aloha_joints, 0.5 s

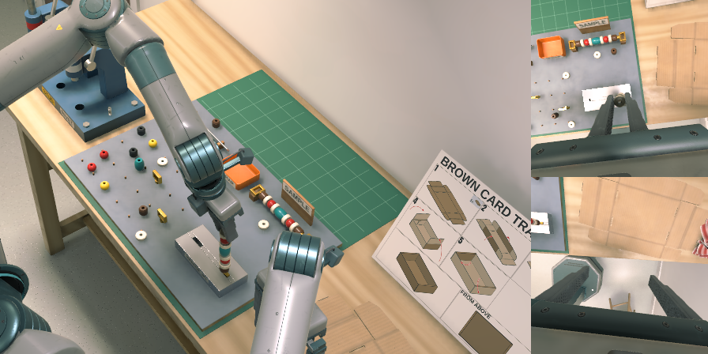R joints 111 73 -88 116 -74 107 -135, 463 -440 272, 0 0 -100, 0 -100 0, 128. L joints 115 0 -108 100 -82 72 102, 553 -108 183, 26 3 -97, 8 -100 0, 24. Torso joints 674. Base. Camera -8 -986 1480, 40 54 -74, 84 -54 5
[2.014, 0.000, -1.886, 1.748, -1.439, 1.256, 1.777, 0.19, 1.945, 1.282, -1.533, 2.025, -1.294, 1.876, -2.354, 1.00, 0.674, 0.000, 0.000, 0.000]

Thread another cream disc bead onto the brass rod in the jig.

[2.012, 0.000, -1.887, 1.749, -1.440, 1.255, 1.777, 0.29, 1.945, 1.282, -1.533, 2.025, -1.294, 1.876, -2.354, 1.00, 0.674, 0.000, 0.000, 0.000]
